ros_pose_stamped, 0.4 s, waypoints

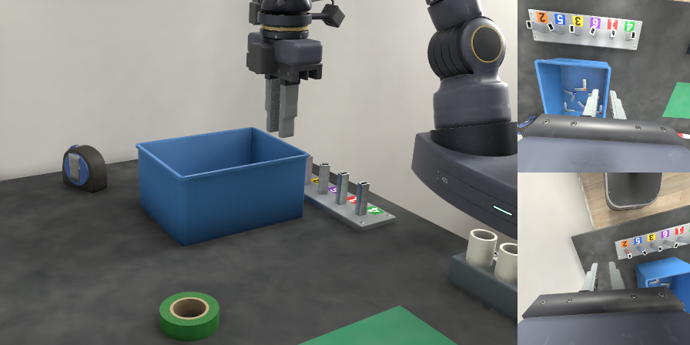R 426 -288 1023, 0 0 -100, 0 100 0, 19. L 536 -26 996, -1 0 -100, -16 99 0, 20. Camera 884 676 1222, -39 -85 -35, -92 40 4
right_pose: {position: {x: 0.4262, y: -0.2880, z: 1.0234}, orientation: {x: 0.000, y: -1.000, z: -0.001, w: 0.001}}
right_gripper: {position: 0.0192}
left_pose: {position: {x: 0.5360, y: -0.0255, z: 0.9963}, orientation: {x: 0.078, y: -0.997, z: -0.001, w: 0.005}}
left_gripper: {position: 0.0195}

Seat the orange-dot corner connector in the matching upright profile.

right_pose: {position: {x: 0.4253, y: -0.2870, z: 1.0235}, orientation: {x: 0.000, y: -1.000, z: -0.001, w: 0.002}}
left_pose: {position: {x: 0.5797, y: -0.0842, z: 0.9779}, orientation: {x: 0.109, y: -0.994, z: -0.002, w: 0.000}}
